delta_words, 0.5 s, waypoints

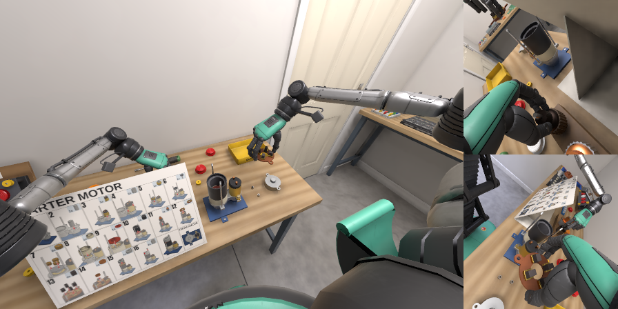R 120 367 420, 1 100 0, -92 1 -39, 67, tips 15 6 124, 24 88 125, 6 87 125, -10 43 56, -22 42 51. L -272 488 398, -1 100 1, -99 -1 -10, 20, tips 16 -27 124, 25 -60 125, 7 -64 125, -10 -43 56, -22 -42 51. Base. Camera 600, 0 66 75, 100 -1 0

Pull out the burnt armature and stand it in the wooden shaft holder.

R right 0 tipaway 0 close 15t500510500i499495500m500496500r500500500l500500500 L right 1 up 7 near 1 tipaway 0 open 12t499506500i500491500m500493500r500501501l501501501 B500500500
